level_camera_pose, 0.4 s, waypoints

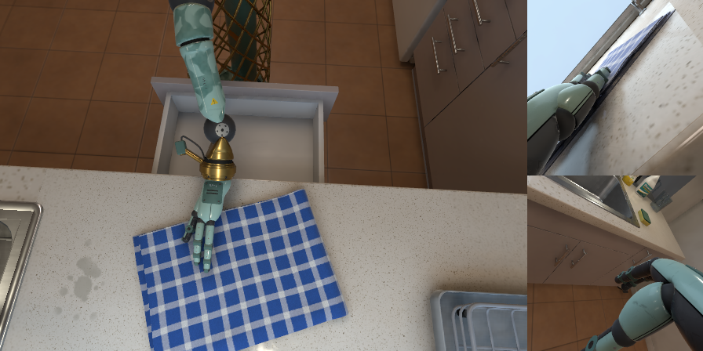R -458 415 560, 0 100 0, -74 0 -67, 81, tips 13 -10 103, 18 89 104, 3 90 105. L -96 600 102, -4 93 -37, 5 37 93, 27, tips 47 -87 62, 22 -122 77, 4 -132 82. Camera 1457, 1 94 34, 100 -1 0
R385604390500600500426500433081t500500500i500500500m500500500 L476650275496593463505537593027t500500500i500500500m500500500

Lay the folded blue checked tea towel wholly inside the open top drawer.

L478651285492593465515536592011t501500500i501503505m499509510
